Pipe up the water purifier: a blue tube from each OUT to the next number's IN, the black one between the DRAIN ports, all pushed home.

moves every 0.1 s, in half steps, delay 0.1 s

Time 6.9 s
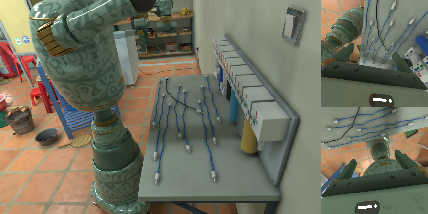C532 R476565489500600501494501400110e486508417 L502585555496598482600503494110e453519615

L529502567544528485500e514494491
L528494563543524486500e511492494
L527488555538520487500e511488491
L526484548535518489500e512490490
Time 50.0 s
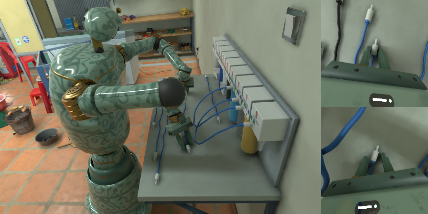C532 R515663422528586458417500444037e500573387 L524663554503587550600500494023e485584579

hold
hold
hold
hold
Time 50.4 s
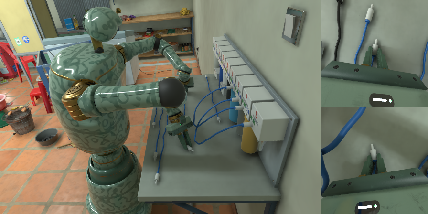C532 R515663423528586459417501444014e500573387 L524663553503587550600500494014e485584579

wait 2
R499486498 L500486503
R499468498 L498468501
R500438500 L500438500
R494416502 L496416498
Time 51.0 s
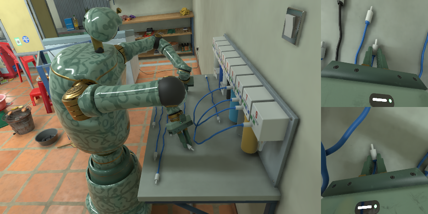C532 R515660423528587459417501444014e500570386 L524660553503587550600500494014e484582579

R470414504 L470414498
R445426506 L446424497
R426440511498494501500 L444440479501510502500
R422452515498488501500 L461452455501522502500
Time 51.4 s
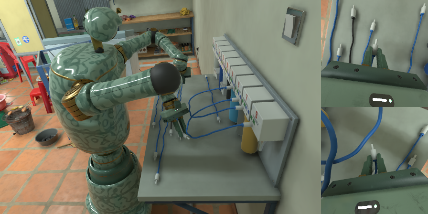C532 R509643424529587459417501444014e496558385 L518643552504587550600499494014e480573583

R436454516498482501500 L491454432501532502500
R459450516501478502500 L520448420500538500500
R482448512501478502500 L534448415498538501500
R498448504500478500500e478464476 L537448416498538501500
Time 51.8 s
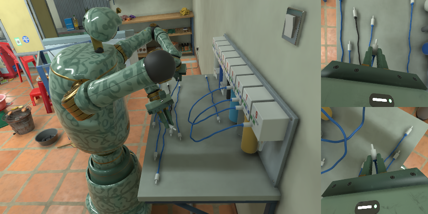C532 R496633427533586463425500434014e494550387 L516633540514586548596500473014e484566578

R515452493500478500500e474472465 L536450417500538500500
R528454487500478500500 L534450415499540498500
R540454480500478500500 L533450414500540500500
R550452475500478500500 L532450415498538501500
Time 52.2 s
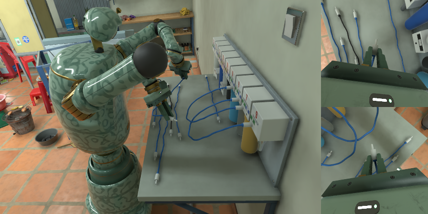C532 R498622426539587469437500422014e488543380 L524622522527586543584500447014e491559566

R557454469500476500500 L532450415497538500500e519478454
R563458467500476500500 L530452416499540498500e516480453
R566460464500478500500 L530458416500540500500e517482448
R567464461499478498500 L532462415500540500500
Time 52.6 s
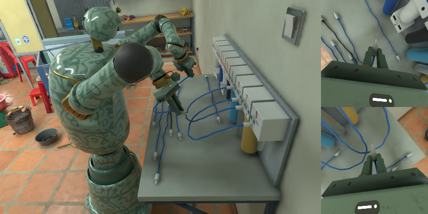C532 R510613420543587476451500413014e479539366 L530612503538587533566500425014e496553555

R568468460499478498500 L535466413499538498500
R567474461499478498500 L536472414499538498500
R567478459500476500500 L538480413497540500500
R567484456502476499500 L539486412497540500500
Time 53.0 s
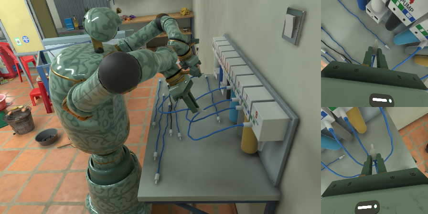C532 R525606412547587483466500406014e473541356 L538604485545586522542501409014e499550544

R569490455502478499500 L542494412499538498500
R566494454499478498500 L542502412499538498500
R563498457499478498500 L540504416499538498500
R555500460500480500500 L536504424499534498500e513526453
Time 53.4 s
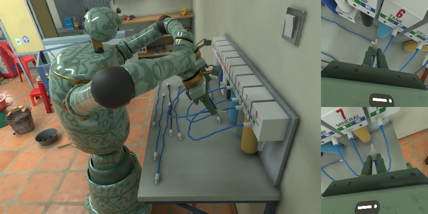C532 R538604403549587491480500402014e470546349 L545603468549587509518501402014e502552532

R541500472500486500500 L527502445499524498500e511524466
R526498481499492498500 L518502465498516501500
R511498491499496498500 L509504485
L502500496499502498500
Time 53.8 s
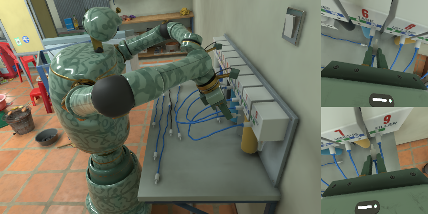C532 R549604395550587497493500400014e470550347 L553604453550587498495500400014e505556524

hold
L498498504500500500500
R498500501
hold
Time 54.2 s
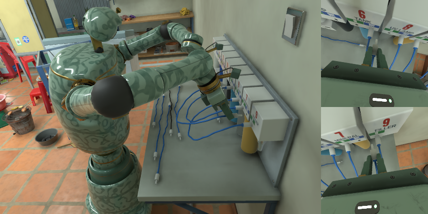C532 R550603395550586497494500400014e470550347 L553604453550586497494500400014e505556524

hold
R500502513 L500502487
R501506527 L501506473
R507516543 L509516457
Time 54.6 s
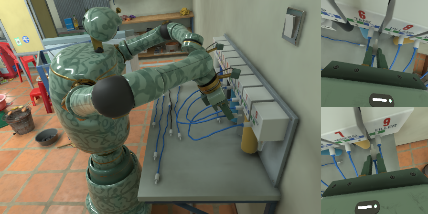C532 R550604396550587497494500400014e470550348 L553604452550587497494500400014e505556523

R514522553 L515522449
R523524538 L523524461
R528520516 L529520482
R528512503 L529512494
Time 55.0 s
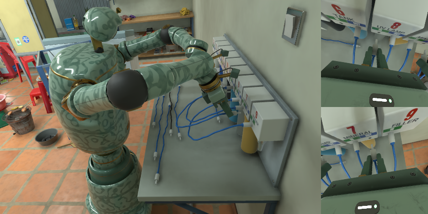C532 R552608404550587496494499400014e477550354 L556608444549587497494500400014e505560512

R527504499 L526504497
R526500497500500497500 L524500498500500497500
R527500499 L527502499499500496500
R531502500501498494500 L532502498
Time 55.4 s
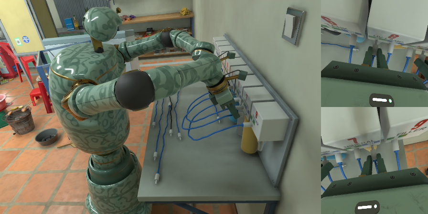C532 R559610405550587496493500400014e480552357 L562610442550587498495500400014e505562509

R536502499 L536502497499502493500
R540504498499498493500 L537504495
R544504500 L543504496
R540504498501498492500 L540504496
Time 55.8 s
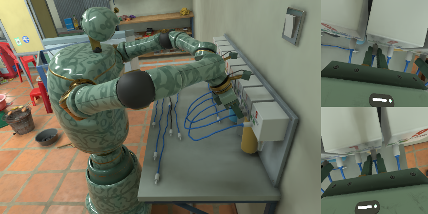C532 R561610404550586497493500400014e482553359 L565610442551586498495501400014e505564507

R537506498
L535504495498502491500
R533506499 L533504496
R524504501501498494500 L523502497498502494500
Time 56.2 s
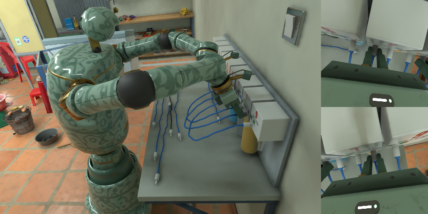C532 R562610404551586496493500400014e483554359 L566610442550586498495501400014e505564506

R513502500500498497500 L513502497497502497500
R501500502500498500500 L502500499497502500500
R491498502 L494498499498502501500
R490498503500498500500 L493498501
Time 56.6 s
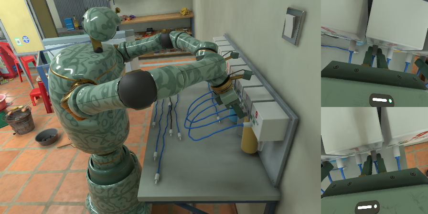C532 R562610404550586496493500400014e482553358 L566610442551586498495501400014e505563507

R491498505501498502500
hold
hold
R490498503501500502511 L493498501500500500512
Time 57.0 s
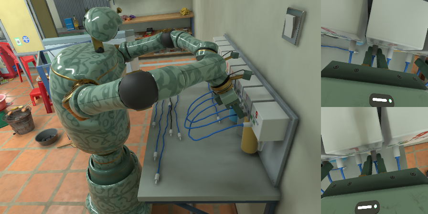C532 R562610404551586497494500400014e482552358 L566610442550586497494500400014e505563508

L492498499
hold
hold
hold
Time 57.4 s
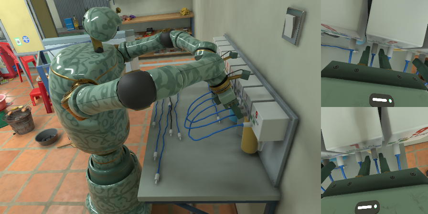C532 R561610405550586497494500400025e481552357 L565610442551586497494500400026e505562508

R500500500
R496492501 L496492501
R490482500 L491482502
R479466499 L480466504
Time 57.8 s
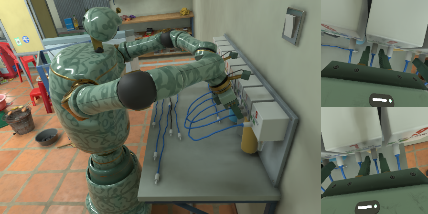C532 R561610405550587497494500400025e481552357 L564610442550586497494500400026e505562508

R465448498 L462448507
R450444492 L444444514e494464531
R438458484 L433458526
R442476483 L439476526
